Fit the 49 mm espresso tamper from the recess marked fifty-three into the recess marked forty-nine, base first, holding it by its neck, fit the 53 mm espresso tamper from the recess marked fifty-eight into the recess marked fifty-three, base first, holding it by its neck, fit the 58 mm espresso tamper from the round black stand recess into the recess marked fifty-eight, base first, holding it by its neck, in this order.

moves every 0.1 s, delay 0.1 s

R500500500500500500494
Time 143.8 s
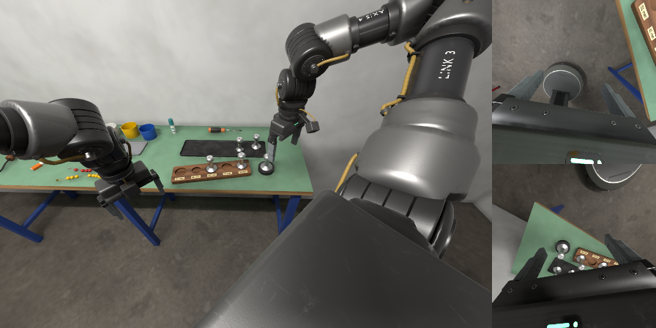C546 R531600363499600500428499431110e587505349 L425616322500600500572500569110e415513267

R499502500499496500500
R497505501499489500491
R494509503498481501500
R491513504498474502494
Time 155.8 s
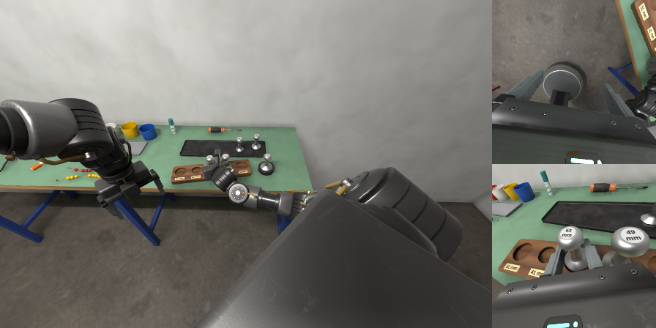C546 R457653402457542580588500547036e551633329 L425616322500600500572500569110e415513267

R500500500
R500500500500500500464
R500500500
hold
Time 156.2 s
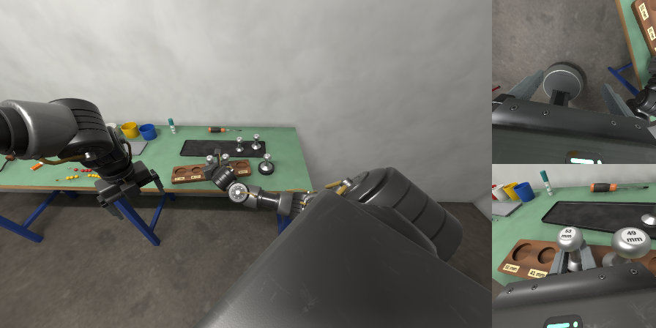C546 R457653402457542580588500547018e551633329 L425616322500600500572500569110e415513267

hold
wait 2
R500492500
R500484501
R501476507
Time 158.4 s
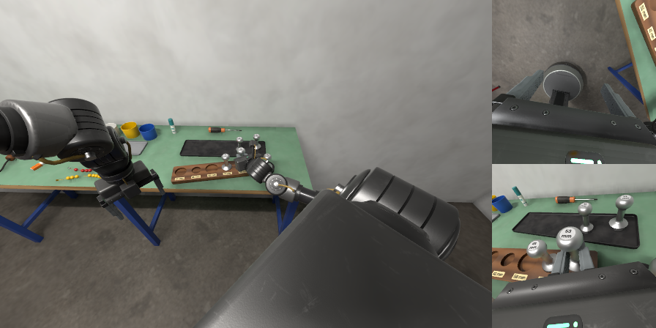C546 R494647408465542583592500539017e580628324 L425616322500600500572500569110e415513266

R500504499
hold
hold
hold
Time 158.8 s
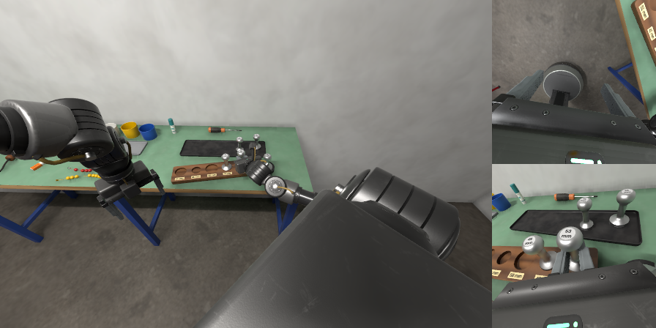C546 R494649407464542583592500539017e580629323 L425616322500600500572500569110e415513267

R500501500
R501502500
R501505500
R500507499
R500508499
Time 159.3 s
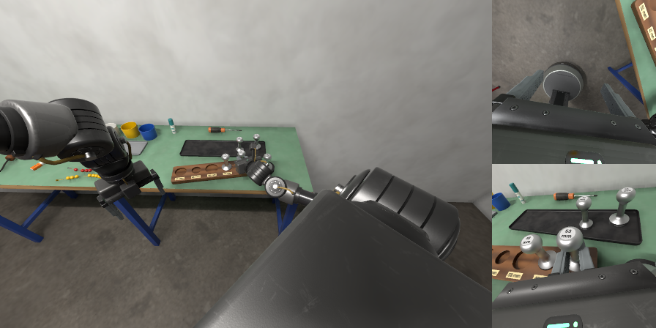C546 R494650408465542583592500539017e580629323 L425616322500600500572500569110e415513267

R500506499
R500504500
hold
hold
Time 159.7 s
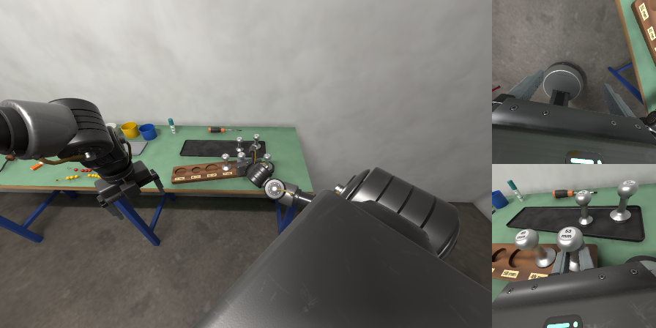C546 R494653408465542583592500539017e579630322 L425616322500600500572500569110e415513266

R500499499
R500499499500500500529
hold
hold
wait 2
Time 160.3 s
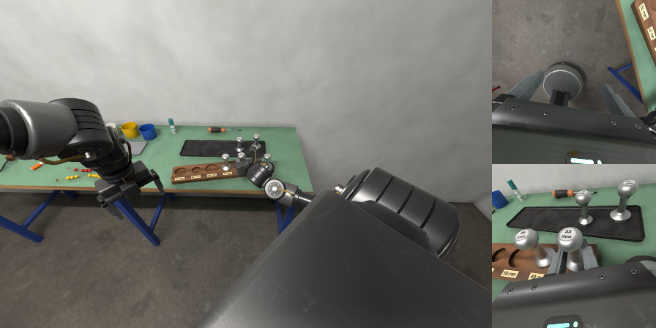C546 R494653408464542583592500539034e579630322 L425616322500600500572500569110e415513267

hold
R500500499
R503497493
R506493486
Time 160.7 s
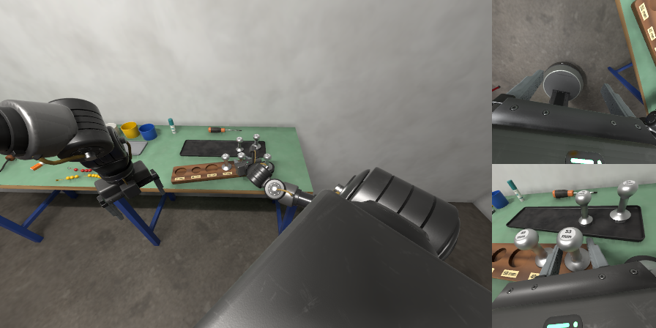C546 R494653407465542583592500539046e580630322 L425616322500600500572500569110e415513267

R512488476500499500500
R518484468e524496483
R528483466500498500500e536488482
R537485471500497500500
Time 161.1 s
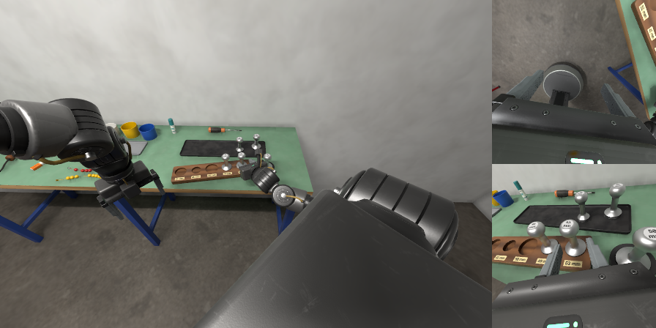C546 R500648396463543583592500540046e587628318 L425616322500600500572500569110e415513267

R545492482500496500500
R550498494500496500500
R547502503500496500500
R540505507500497500500
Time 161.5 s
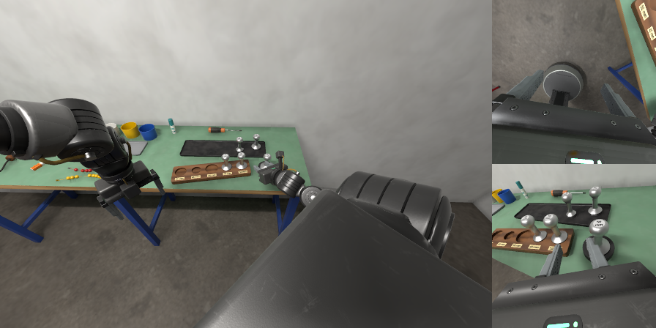C546 R519645390459543581589500545046e608613316 L425616322500600500572500569110e415513267

R528505509
R516504509
R507504507500500500500
R501503505
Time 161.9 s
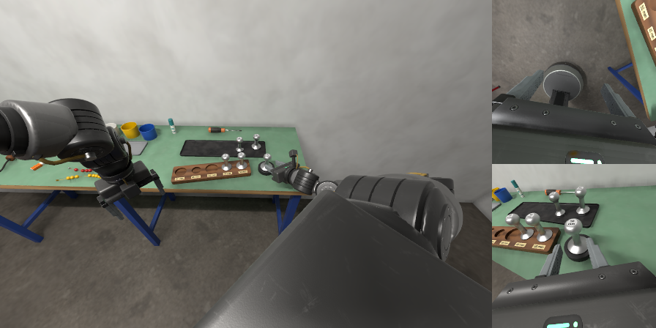C546 R530647394457542580588500547046e618598318 L425616322500600500572500569110e415513267

hold
hold
hold
R498501503
R496504508
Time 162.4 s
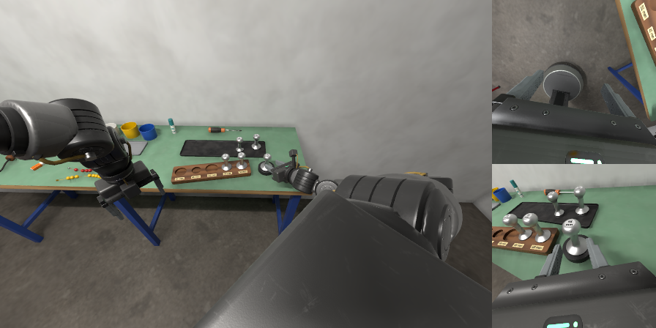C546 R530647395457542580588500547046e618598319 L425616322500600500572500569110e415513267

R494507514
R492509518
R491509519
R492508516500500500490
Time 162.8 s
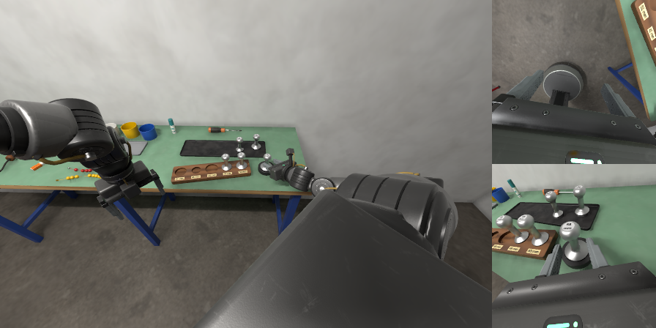C546 R527650400457542580588500547046e614601321 L425616322500600500572500569110e415513267

R494506511
R496504507
R498502503
hold
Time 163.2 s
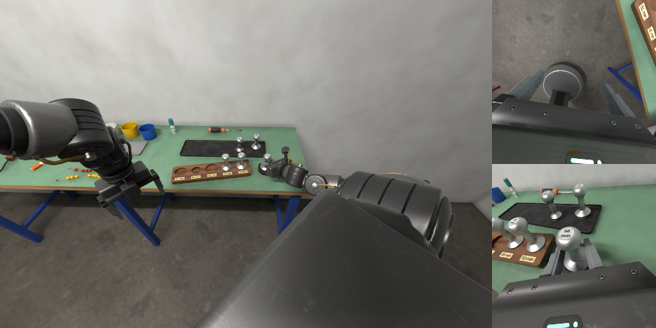C546 R524653405457542580588500547036e611605323 L425616322500600500572500569110e415513267

hold
R500499500500500500464
hold
hold
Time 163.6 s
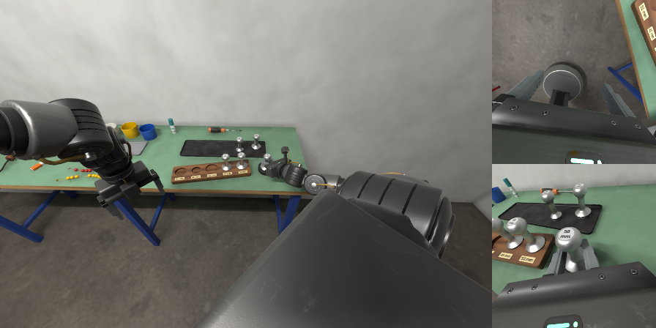C546 R524653406457542580588500547018e610605324 L425616322500600500572500569110e415513267

hold
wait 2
R500493499
R499485501
R495475507
